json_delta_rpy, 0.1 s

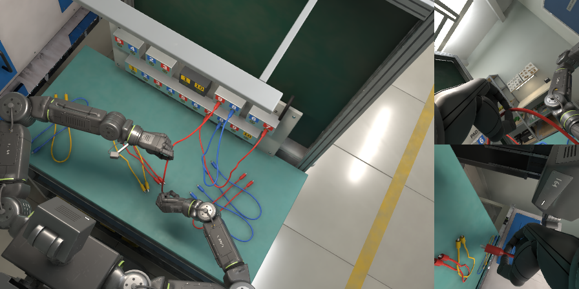R 399 -106 151, 49 73 -48, -83 56 -1, 0, tips 15 30 90, 16 44 92, 5 37 53, -8 35 48, -18 34 43. L 451 -96 364, 10 -72 -68, -14 67 -73, 0, tips 14 -30 91, 16 -44 92, 5 -38 53, -9 -36 47, -18 -35 43. Base. Camera 18 -312 1710, 38 8 -92, 49 -86 13

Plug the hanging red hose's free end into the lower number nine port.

{"left": {"grip": 0.14, "thumb": {"thumb_x": -0.1, "thumb_y": 3.9, "thumb_z": 1.8}, "index": {"index_x": 0.0, "index_y": -5.5, "index_z": 0.6}, "middle": {"middle_x": 0.0, "middle_y": 0.0, "middle_z": 2.3}, "ring": {"ring_x": 0.0, "ring_y": 0.3, "ring_z": 2.3}, "little": {"little_x": -0.1, "little_y": 1.0, "little_z": 2.1}}}
